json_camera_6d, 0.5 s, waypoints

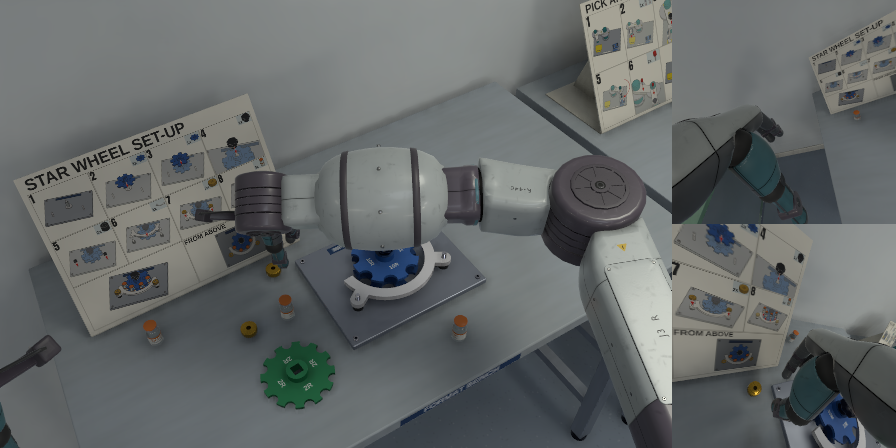R -88 40 1156, 6 69 72, 19 -72 67, 22, tips 22 28 153, 23 86 154, 8 54 92. L -370 225 688, 5 69 72, 75 45 -48, 119, tips 22 14 152, 30 -130 154, 6 -130 154. Camera 946, -6 -69 -72
{"right": {"position": [-0.088, 0.040, 1.156], "rotation": [-0.979, -0.098, 0.178, 0.194, -0.715, 0.671], "gripper": 0.022, "thumb": [0.022, 0.028, 0.153], "index": [0.023, 0.086, 0.154], "middle": [0.008, 0.054, 0.092]}, "left": {"position": [-0.370, 0.225, 0.688], "rotation": [0.656, -0.569, 0.497, 0.753, 0.448, -0.482], "gripper": 0.119, "thumb": [0.022, 0.014, 0.152], "index": [0.030, -0.130, 0.154], "middle": [0.006, -0.130, 0.154]}}

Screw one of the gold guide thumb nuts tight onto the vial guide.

{"right": {"position": [-0.102, 0.051, 1.172], "rotation": [-0.977, -0.109, 0.186, 0.207, -0.716, 0.667], "gripper": 0.023, "thumb": [0.022, 0.027, 0.153], "index": [0.023, 0.088, 0.154], "middle": [0.009, 0.054, 0.093]}, "left": {"position": [-0.369, 0.224, 0.688], "rotation": [0.656, -0.569, 0.496, 0.753, 0.448, -0.482], "gripper": 0.119, "thumb": [0.022, 0.014, 0.152], "index": [0.030, -0.130, 0.154], "middle": [0.006, -0.130, 0.154]}}
